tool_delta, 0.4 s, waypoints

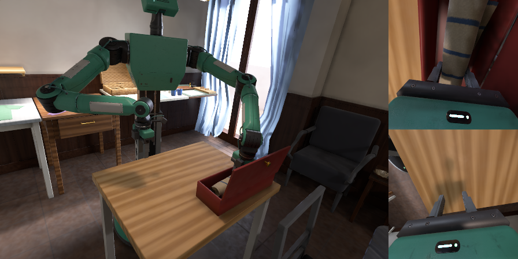R -183 460 808, 0 100 0, 63 0 -78, 45. L 257 542 787, -5 100 7, 62 9 -78, 52. Base. Camera 605, 4 38 93, 100 -9 0

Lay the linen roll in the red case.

R500500500 L499512533480499500493
